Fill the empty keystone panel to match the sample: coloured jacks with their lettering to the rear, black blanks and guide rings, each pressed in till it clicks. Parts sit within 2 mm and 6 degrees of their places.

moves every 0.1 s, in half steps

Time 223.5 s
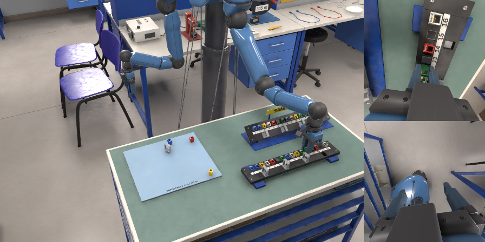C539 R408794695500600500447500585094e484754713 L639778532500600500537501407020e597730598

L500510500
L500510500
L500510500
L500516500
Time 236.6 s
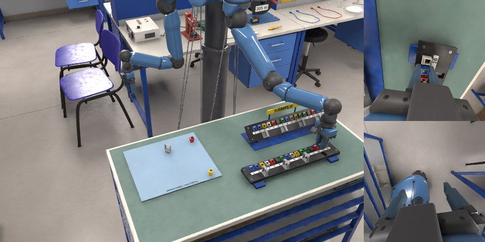C539 R408794695500600500448500585094e484754713 L658779539500600500538500408020e606726600

L500498500
L500494500
hold
hold
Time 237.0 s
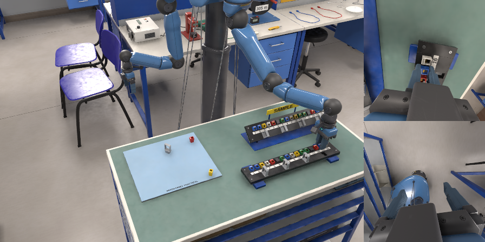C539 R408793695500600500447500585094e484754712 L658779539500600500538500408020e606726600

hold
L502494500500500500510
hold
hold
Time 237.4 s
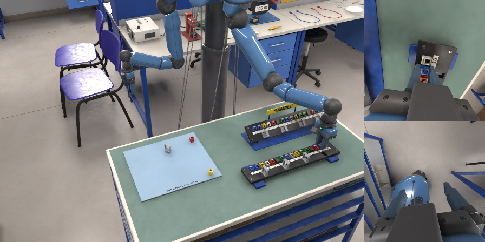C539 R408793695500600500448500585094e484754713 L658779539500600500538499408029e606726600

L500494500
hold
hold
L500492500
L500476500
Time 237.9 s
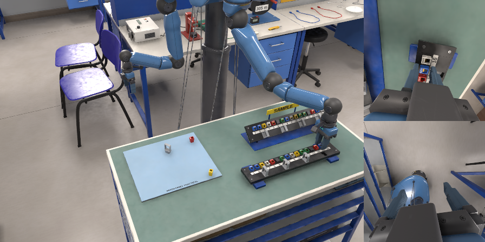C539 R408794695500600500447500585094e484754713 L658778539500600500538500408030e606726600

L494464499495502495500
L480460498489504492500
L458458499486506489493
L429456498484510487500
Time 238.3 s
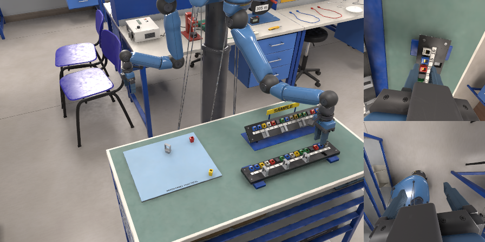C539 R408793695500600500448500585094e484754713 L654769539506600492535491407030e602731603

L401458495480516484500
L383460494478518486500
L373462496482520489500
L369466497485520493500
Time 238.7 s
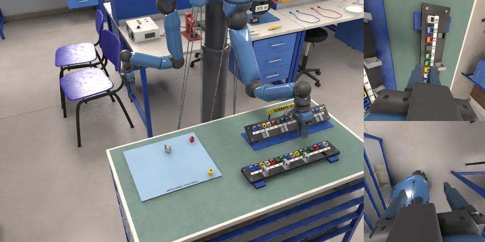C539 R408794695500600500448500585094e484754713 L633761538514597478524475406023e586743612

L369474497488520498500
L369484497492520501500
L366492499495522503500
L364498498497522504500
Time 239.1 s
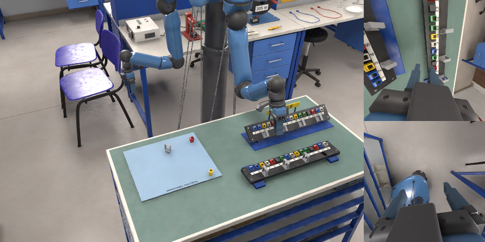C539 R408794695500600500448500585094e484754713 L601756537511594467507467406023e574748618

L364502498497520504500
L366508501499520506500
L366512501501522506500
L366516501501522506500
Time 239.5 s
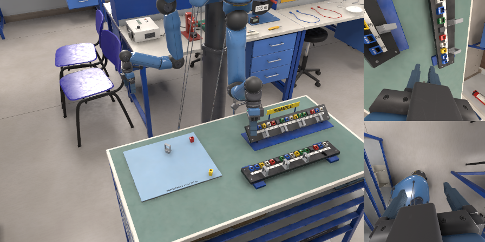C539 R408794695500600500447500585094e484754713 L572757537503594465493466406023e565750622

L366520501503522507500
L365522503505520507500
L364520502507520505500
L364520502510522504500
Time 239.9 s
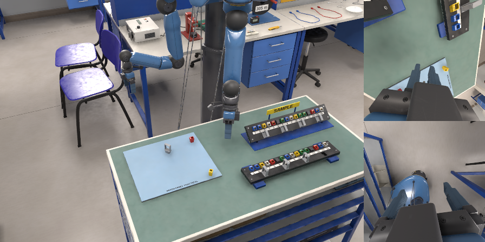C539 R408794695500600500447500585094e484754713 L543761538495595469480468407023e558750622

L365520503510522502500
L367520503510520502500
L367518505512520500500
L367514505513520498500
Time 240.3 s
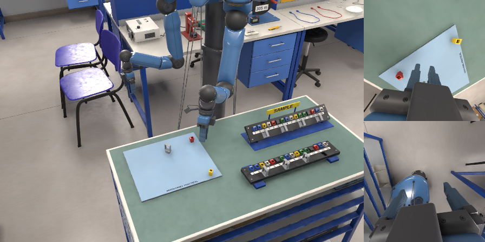C539 R408794695500600500447500585094e484754713 L518765539491597476468475409023e548746616

L367512505513520496500
L367512505515520495500
L381508505516520493500
L404506505516516491500
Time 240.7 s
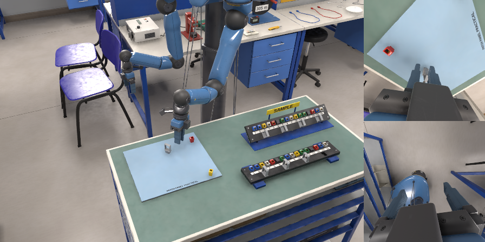C539 R408794695500600500448500585094e484754713 L487768540493599490452488413023e533738607

L430504506516510491500
L455502504514506492500
L477502504509504494500
hold
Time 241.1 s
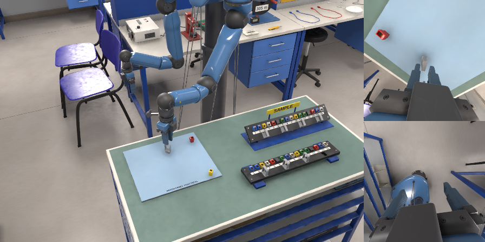C539 R408794695500600500447500585094e484754713 L476769541500600500446500416023e524729602

hold
hold
L500516500
L498534500
